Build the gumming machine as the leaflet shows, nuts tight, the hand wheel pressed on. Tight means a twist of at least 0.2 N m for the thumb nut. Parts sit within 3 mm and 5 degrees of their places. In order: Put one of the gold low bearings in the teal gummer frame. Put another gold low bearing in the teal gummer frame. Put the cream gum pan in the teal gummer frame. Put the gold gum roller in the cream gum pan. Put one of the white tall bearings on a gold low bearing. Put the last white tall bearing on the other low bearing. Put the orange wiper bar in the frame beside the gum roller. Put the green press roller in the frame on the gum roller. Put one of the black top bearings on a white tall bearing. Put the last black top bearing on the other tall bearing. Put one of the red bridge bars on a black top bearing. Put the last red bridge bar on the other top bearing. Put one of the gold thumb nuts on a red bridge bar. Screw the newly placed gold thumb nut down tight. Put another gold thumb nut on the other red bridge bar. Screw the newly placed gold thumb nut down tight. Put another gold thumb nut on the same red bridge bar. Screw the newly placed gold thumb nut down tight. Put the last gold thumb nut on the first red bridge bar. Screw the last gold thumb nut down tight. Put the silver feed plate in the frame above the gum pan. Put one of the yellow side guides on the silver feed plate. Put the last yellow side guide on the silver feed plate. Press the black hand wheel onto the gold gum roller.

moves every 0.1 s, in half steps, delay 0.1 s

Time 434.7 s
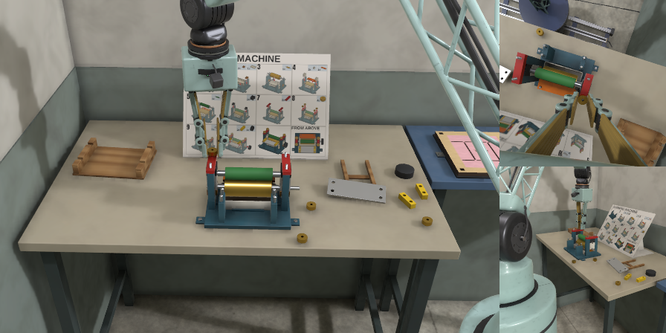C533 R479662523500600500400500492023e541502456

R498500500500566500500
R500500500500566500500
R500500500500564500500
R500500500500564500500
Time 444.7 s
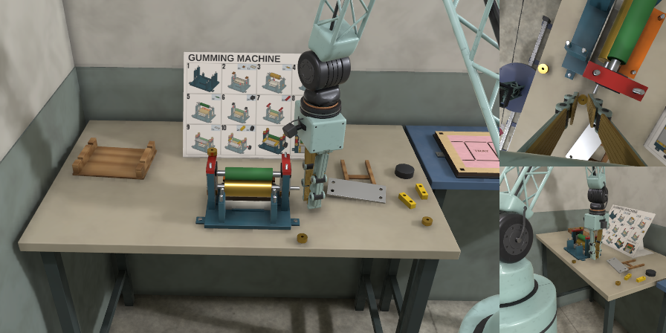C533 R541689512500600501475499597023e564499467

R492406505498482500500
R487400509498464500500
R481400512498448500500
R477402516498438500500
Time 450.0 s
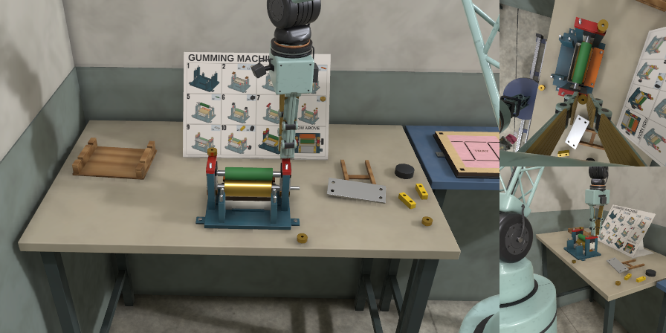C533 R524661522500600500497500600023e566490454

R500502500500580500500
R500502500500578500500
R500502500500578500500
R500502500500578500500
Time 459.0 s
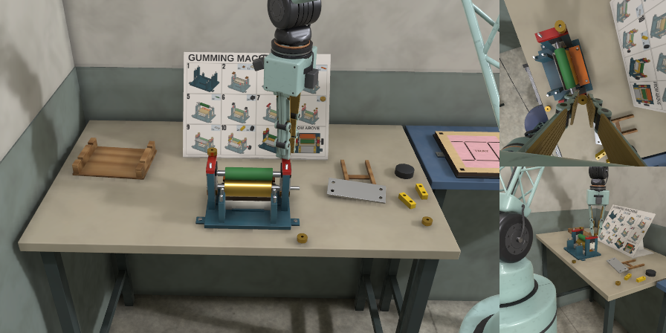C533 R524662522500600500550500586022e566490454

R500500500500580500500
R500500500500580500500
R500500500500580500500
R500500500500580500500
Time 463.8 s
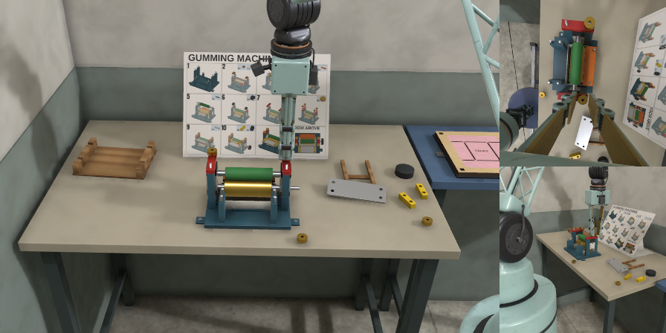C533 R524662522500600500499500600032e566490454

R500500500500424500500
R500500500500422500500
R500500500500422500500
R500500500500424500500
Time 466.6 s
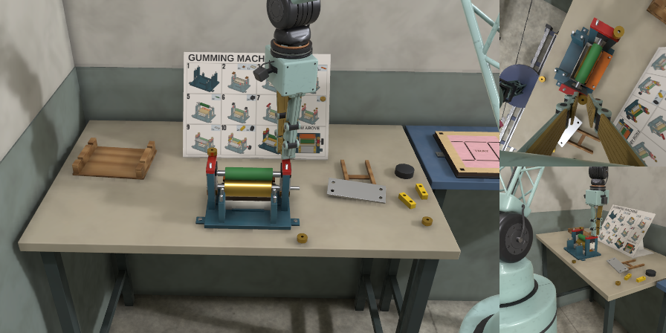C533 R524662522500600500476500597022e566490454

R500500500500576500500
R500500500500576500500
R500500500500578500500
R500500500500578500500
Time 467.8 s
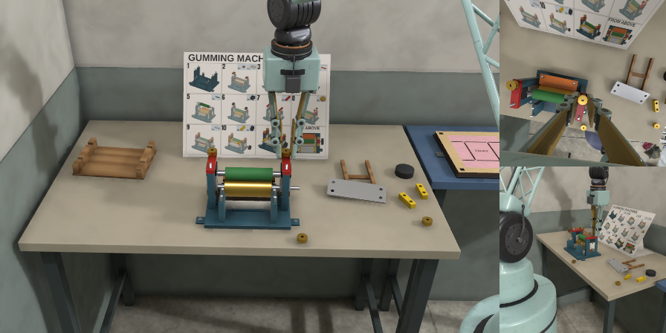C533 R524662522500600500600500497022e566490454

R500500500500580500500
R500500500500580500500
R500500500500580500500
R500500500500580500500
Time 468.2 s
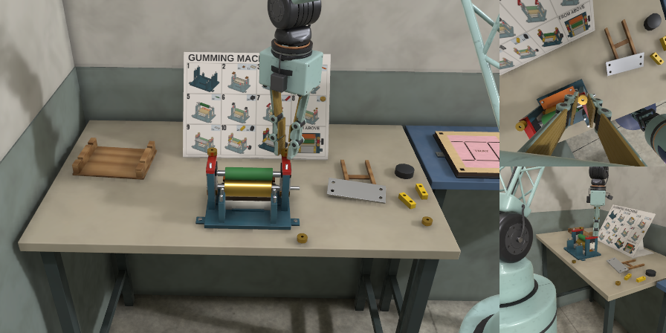C533 R524662522500600500579500439022e566490454

R500500500500580500500
R500500500500582500500
R500500500500582500500
R500500500500580500500
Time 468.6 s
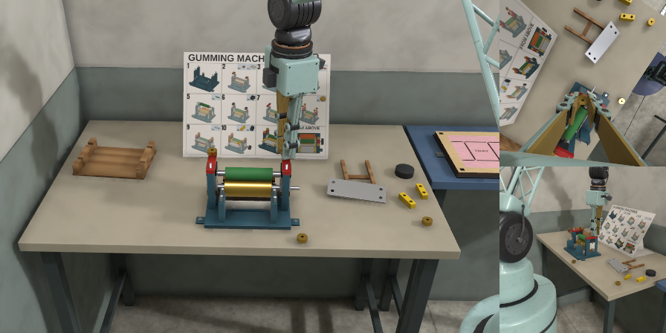C533 R524662522500600500528500404022e566490454

R500500500500578500500
R500500500500578500500
R500500500500578500500
R500500500500578500500
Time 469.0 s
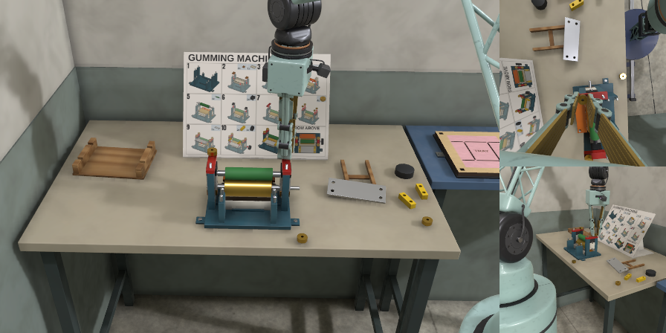C533 R524662522500600500468500405022e566490454

R500500500500578500500
R500500500500546500510
R500500500500484500500
R500500500500438500500
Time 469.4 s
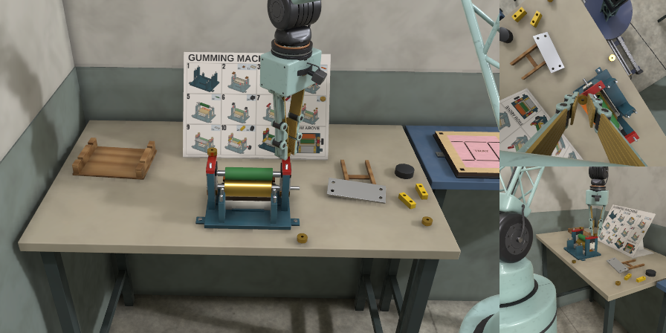C533 R524662522500600500433500426024e566490454

R500500500500422500500
R500500500500420500500
R500500500500422500500
R500500500500422500500
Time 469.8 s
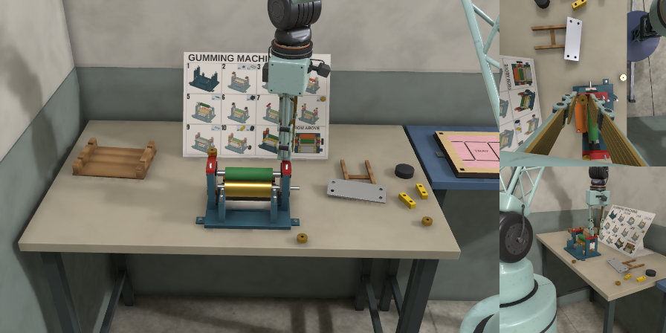C533 R524662522500600500485500401032e566490454

R500500500500420500500
R500500500500420500500
R500500500500420500500
R500500500500420500500
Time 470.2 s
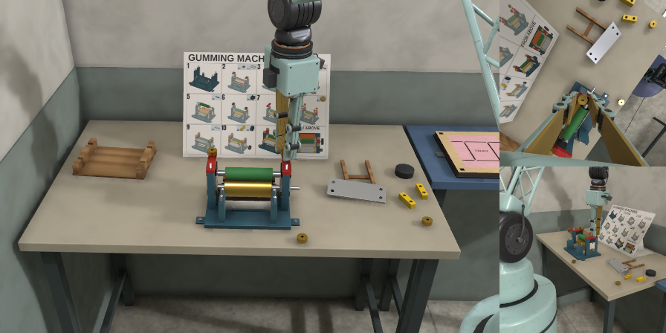C533 R524662522500600500546500411032e566490454

R500500500500420500500
R500500500500420500500
R500500500500420500500
R500500500500420498500
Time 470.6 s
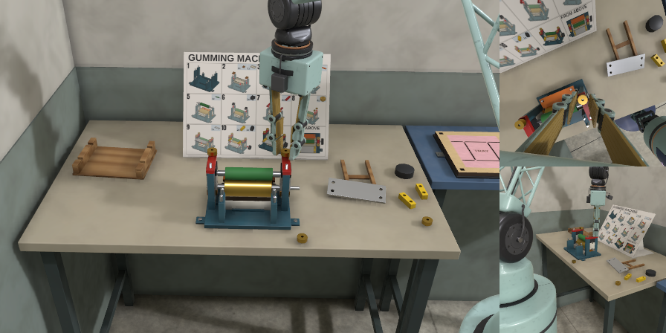C533 R524662522500600500589500455032e566490454

R500500500500420498500
R500500500500420500500
R502500500500420500500
R500500500500420500500
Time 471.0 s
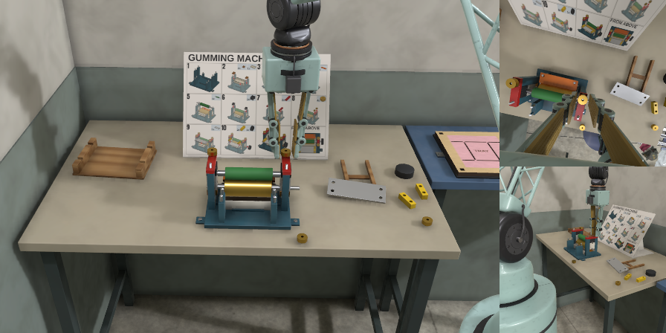C533 R524662522500600500599500515032e566490454

R498500500500420500500
R500500500500420500500
R500500500500420500500
R500500500500420500500
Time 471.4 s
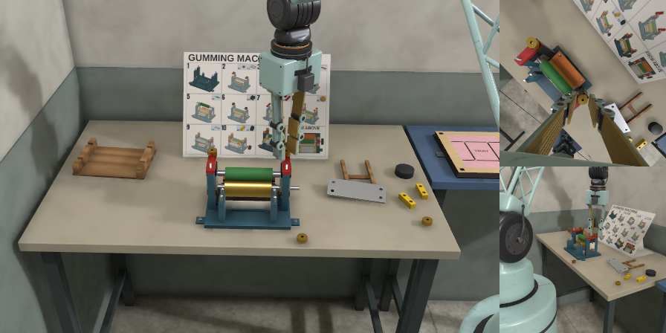C533 R524662522500600500571500570032e566490454

R500500500500422500500
R500500500500422500500
R500500500500422500500
R500500500500424500500
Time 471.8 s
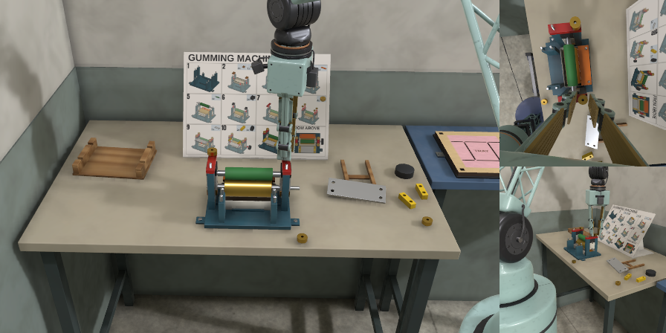C533 R524662522500600500517500598032e566490454

R500500500500424500500
R500500500500422500500
R500500500500422500500
R500500500500424500500
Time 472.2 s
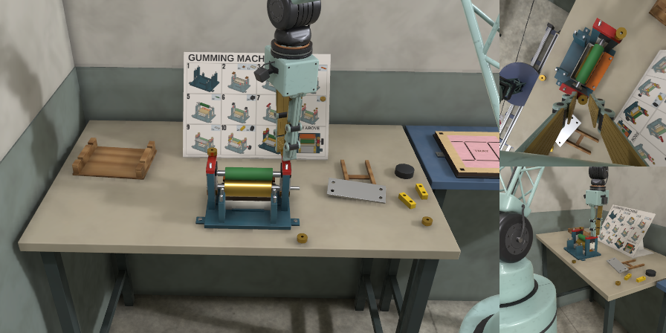C533 R524662522500600500458500591032e566490454

R500500500500424500500
R500500500500422500500
R500500500500422500500
R500500500500424500500
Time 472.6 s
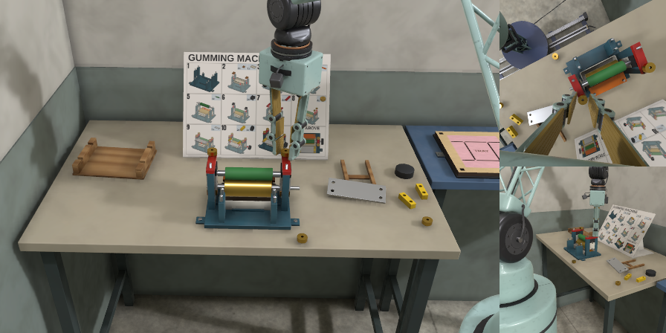C533 R524662522500600500414500551032e566490454

R500500500500424500500
R500500500500422500500
R500500500500422500500
R500500500500426500500
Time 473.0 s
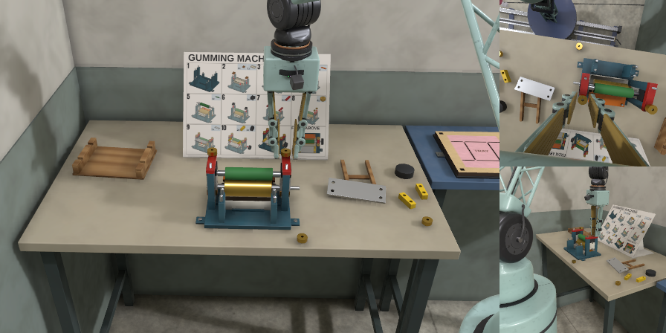C533 R524662522500600500400500494032e566490454

R500500500500450500500
hold
R500500500500498500500
hold
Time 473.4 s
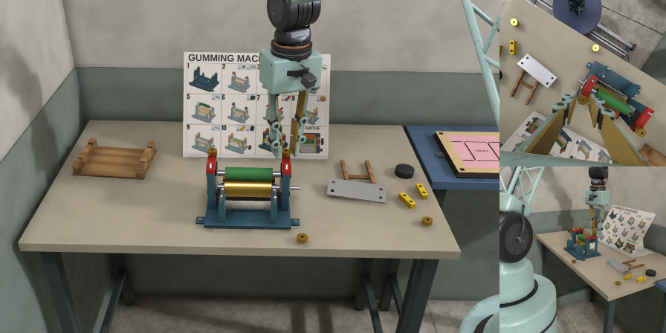C533 R524662522500600500407500464032e566490454

R500500500500502500481
R500500500500528500500
R500500500500560500500
R500500500500574500500
R500500500500578500500
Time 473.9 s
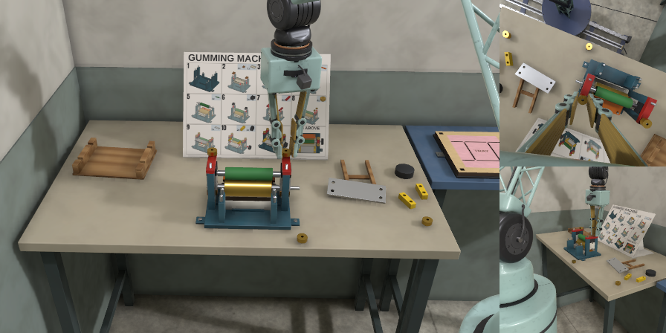C533 R524662522500600500401500486024e566490454

R500500500500578500500
R500500500500578500500
R500500500500578500500
R500500500500578500500
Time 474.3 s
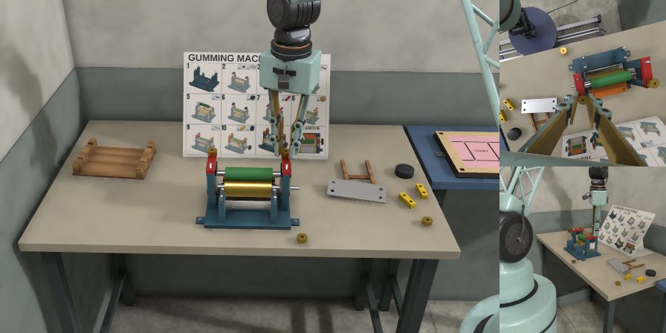C533 R524662522500600500411500545023e566490454

R500500500500576500500
R500500500500576500500
R502500500500578500500
R502500500500578500500
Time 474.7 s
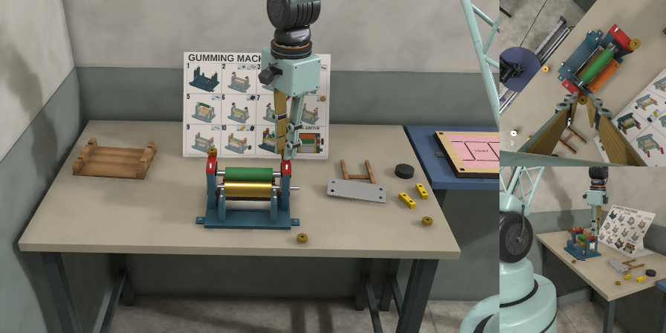C533 R524662522500600500452500588023e566490454

R500500500500578500500
R500500500500576500500
R500500500500576500500
R502500500500578500500
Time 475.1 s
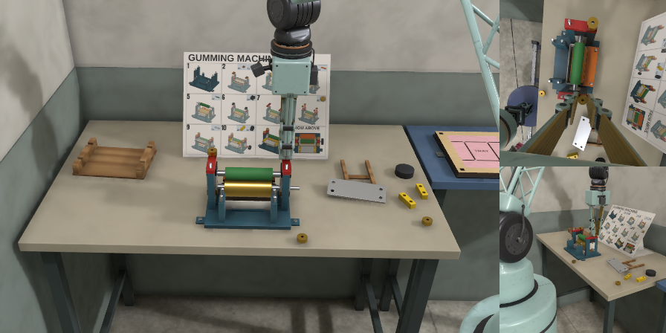C533 R524662522500600500510500599023e566490454

R502500500500578500500
R500500500500578500500
R500500500500580500500
R500500500500580500500
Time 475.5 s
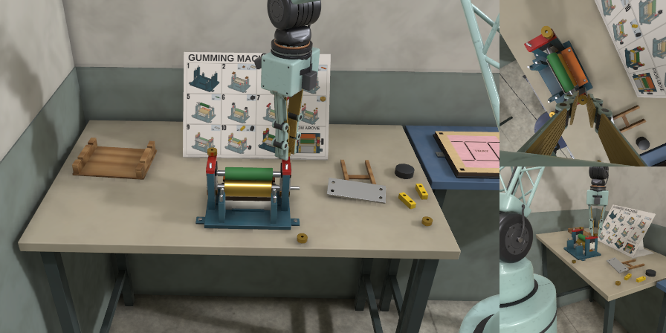C533 R524662522500600500565500576023e566490454

R500500500500580500500
R500500500500580500500
R500500500500580500500
R500500500500580500500
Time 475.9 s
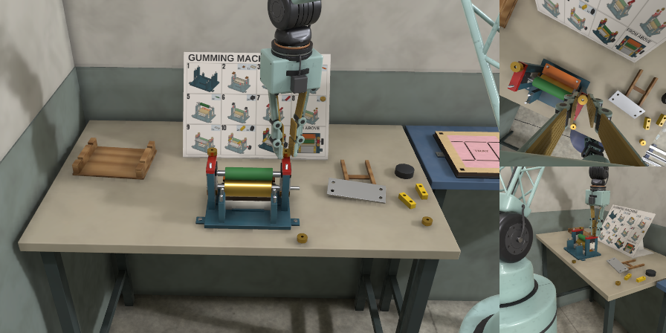C533 R524662522500600500597500523023e566490454

R500500500500580500500
R500500500500580500500
R500500500500580500500
R500500500500580500500
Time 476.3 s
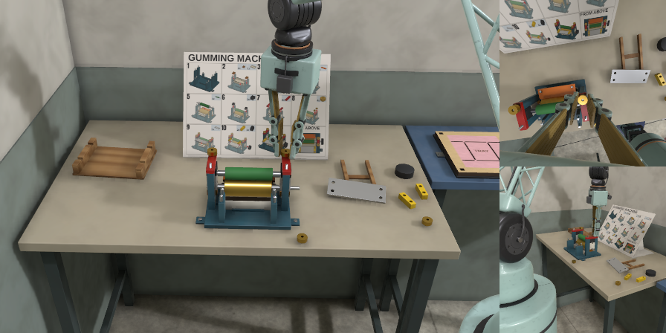C533 R524662522500600500593500462023e566490454

R500500500500580500500
R500500500498582500500
R500500500498582500500
R500500500500580500500
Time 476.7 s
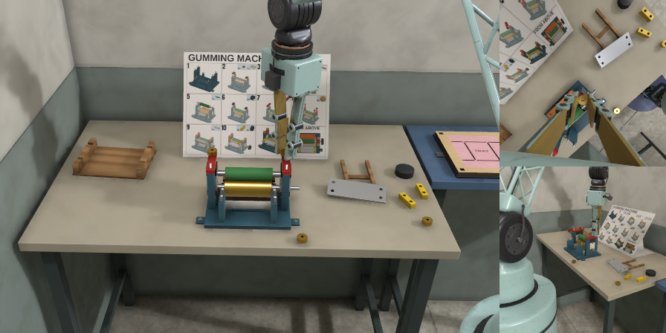C533 R524662522500600500552500415023e566490454

R500500500500580498500
R500500500500580500500
R500500500500580502500
R500500500500580502500
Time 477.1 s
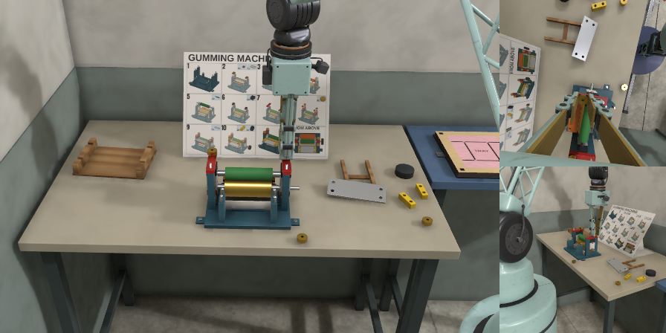C533 R524662522500600500493500400023e566490454

R500500500500578500500
R500500500498578498500
R500500500500552500510
R500500500500490500509
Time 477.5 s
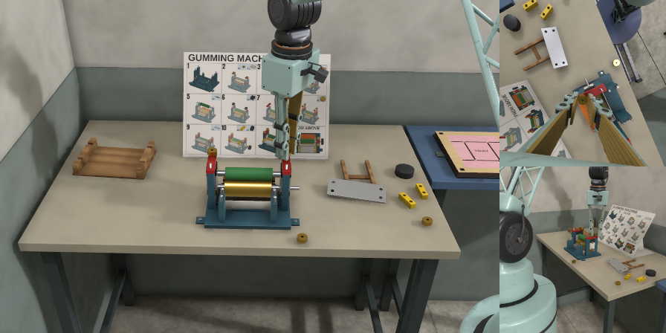C533 R524662522500600500436500423023e566490454

R500500500500440500500
R500500500500420500500
R500498500500418500500
R500500500500420500500
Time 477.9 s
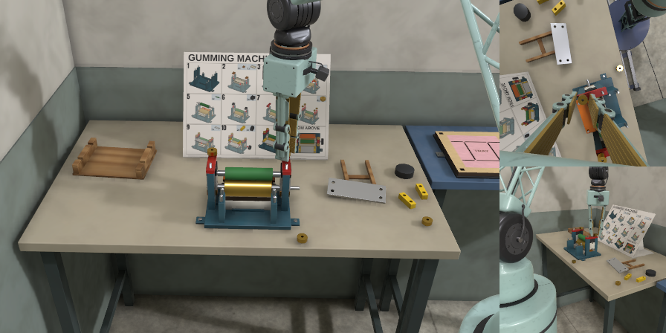C533 R524662522500600500463500407033e566490454

R500500500500422500500
R500500500500422500500
R500500500500420500500
R500500500500420500500
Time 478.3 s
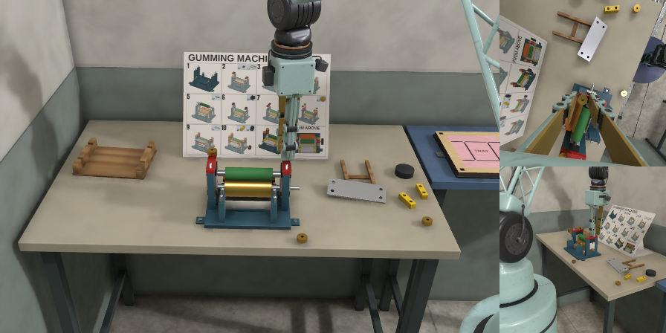C533 R524662522500600500524500403033e566490454

R500500500500422500500
R500500500500422500500
R500500500500420500500
R500500500500420500500
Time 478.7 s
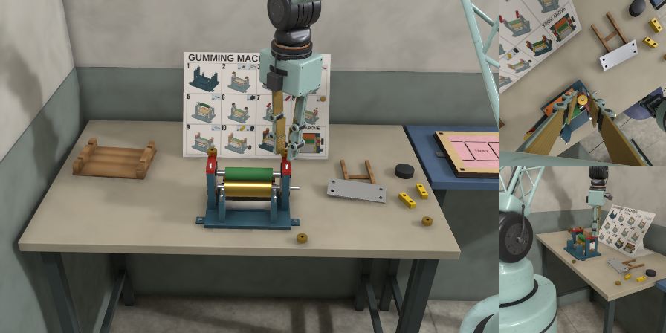C533 R524662522500600500575500434033e566490454

R500500500500422500500
R500500500500422500500
R500500500500420500500
R500500500500422500500
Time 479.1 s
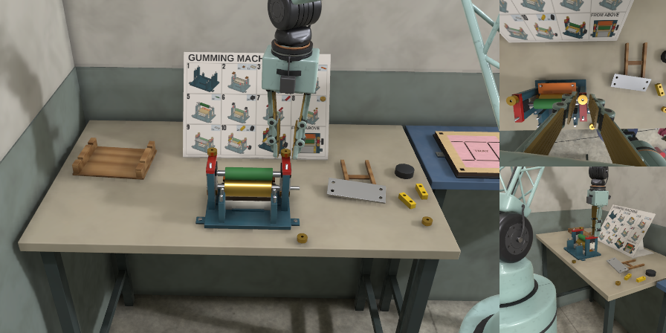C533 R524662522500600500600500490033e566490454

R500500500500422498500
R500500500500420498500
R500500500500420500500
R500500500500422500500
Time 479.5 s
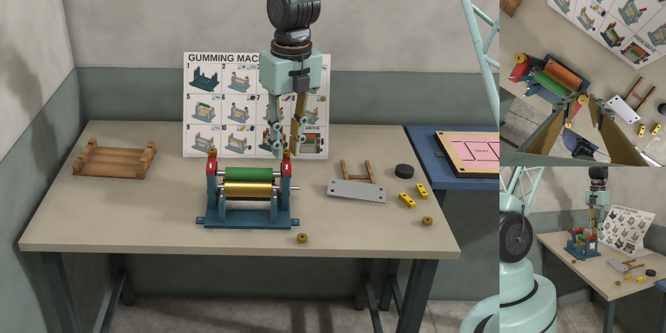C533 R524662522500600500587500550033e566490454

R500500500500422500500
R500500500500422500500
R502500500500422500500
R500500500500420500500
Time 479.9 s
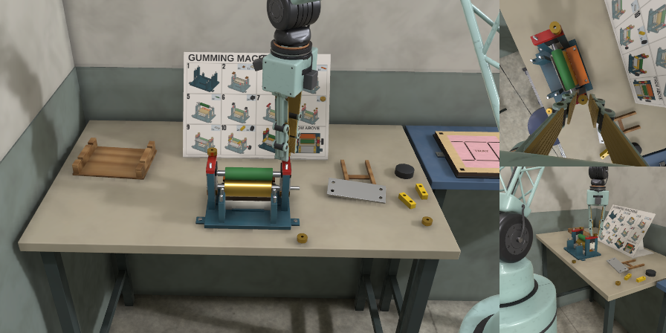C533 R524662522500600500542500591033e566490454

R500500500500420500500
R500500500500422500500
R500500500500422500500
R500500500500420500500
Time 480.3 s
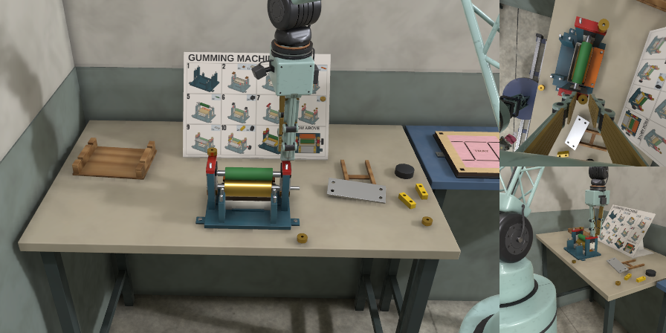C533 R524662522500600500482500598033e566490454

R500500500500420500500
R500500500500422500500
R500500500500422500500
R500500500500420500500
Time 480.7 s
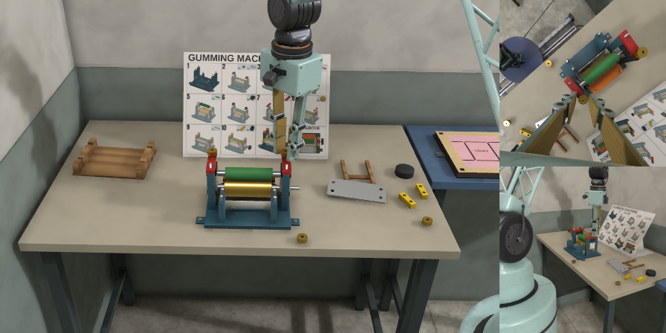C533 R524662522500600500428500570033e566490454

R500500500500422500500
R500500500500422500500
R500500500500424500500
R500500500500452500500
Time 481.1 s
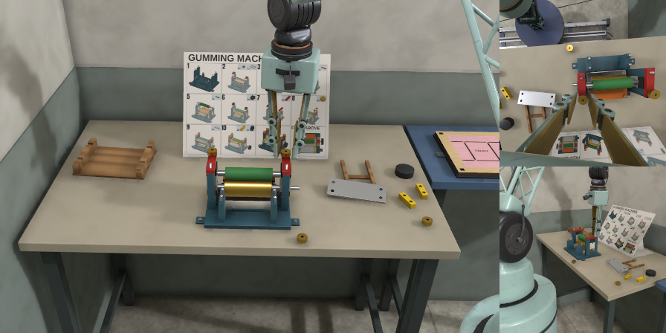C533 R524662522500600500401500515033e566490454

R500500500500484500500
hold
hold
R500500500500502500480
hold
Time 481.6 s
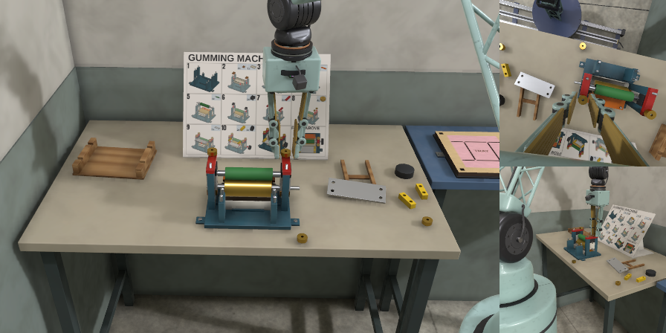C533 R524662522500600500400500493033e566490454

R500500500500500500500
hold
hold
hold
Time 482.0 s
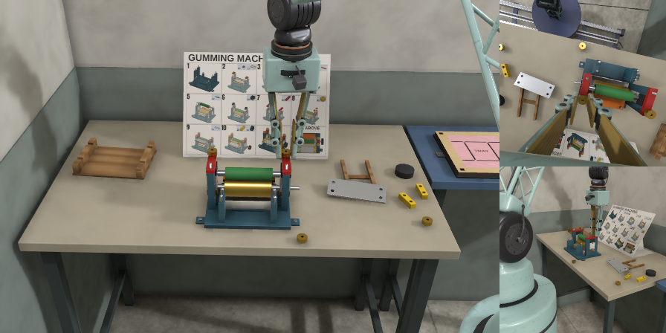C533 R524662522500600500400500494023e566490454

R500500500500512500500
R500500500500540500500
R500500500500560500500
R500500500500564500500
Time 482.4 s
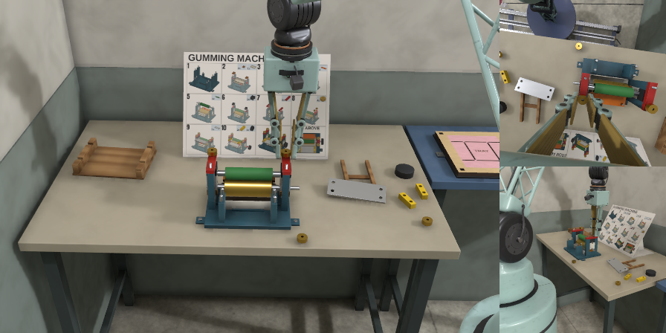C533 R524662522500600500400500508023e566490454

R500500500500564500500
R500500500500566500500
R500500500500566500500
R500500500500566500500
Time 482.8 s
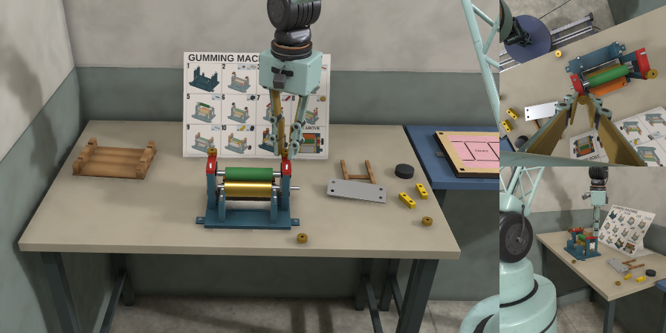C533 R524662522500600500417500556023e566490454

R500500500500566500500
R502500500500564500500
R502500500500564500500
R500500500500566500500
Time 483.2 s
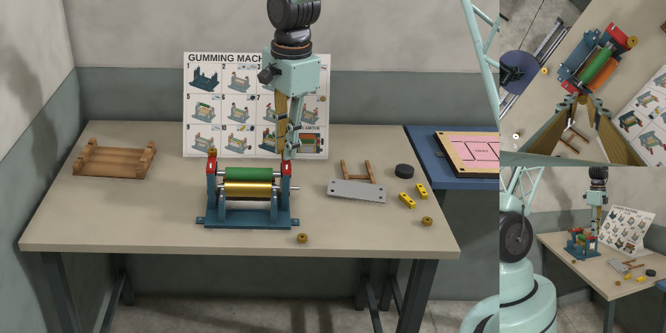C533 R524662522500600500455500589023e566490454

R500500500500566500500
R500500500500564500500
R502500500500564500500
R502500500500566500500
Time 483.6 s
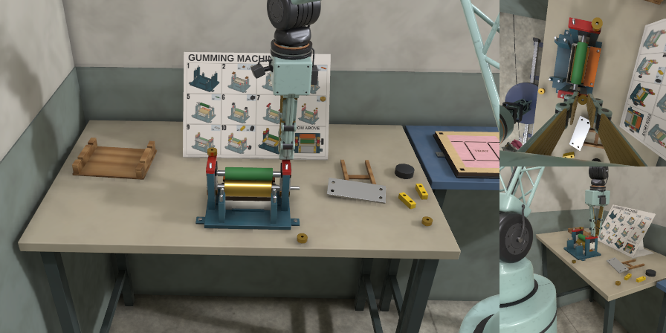C533 R524662522500600500504500600023e566490454

R500500500500566500500
R500500500500566500500
R500500500500566500500
R502500500500564500500
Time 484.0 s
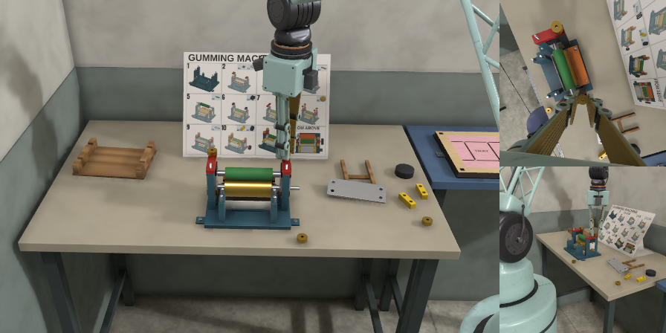C533 R524662522500600500553500585023e566490454

R500500500500566500500
R500500500500566500500
R500500502500566500500
R500500502500568500500
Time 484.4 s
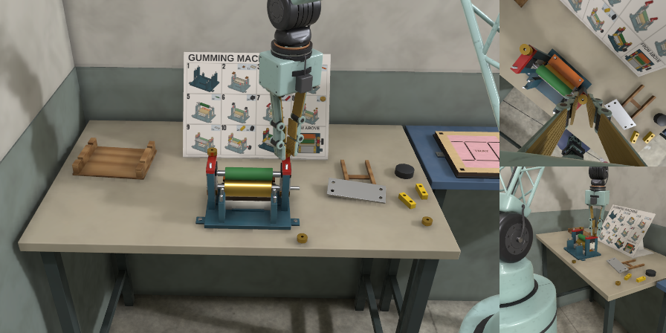C533 R524662522500600500587500549022e566490454

R500500500500498500500
R500500500500468500500
hold
hold
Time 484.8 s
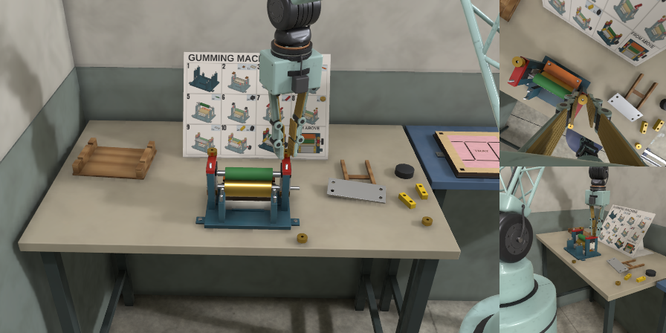C533 R524662522500600500592500538022e566490454

hold
R500498500500520500500
R500498500500542500500
R500498500500552500500
R500498500500554500500
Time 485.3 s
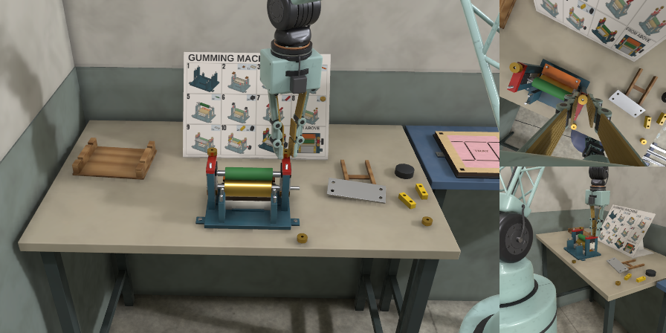C533 R524662522500600500597500525022e566490454

R500498500500556500500
R500498500500552500500
R502498500500532500500
hold
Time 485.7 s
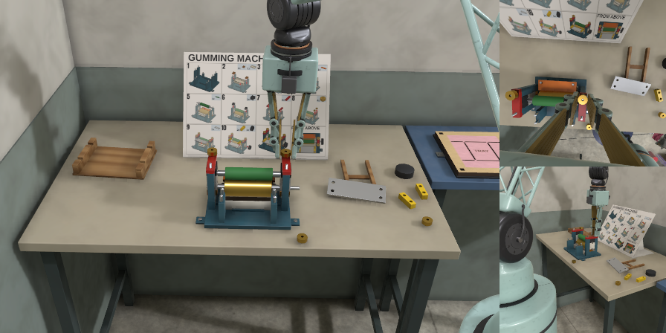C533 R524662522500600500599500486024e566490454

hold
R500498500500500500510
R500498500500500500509
hold
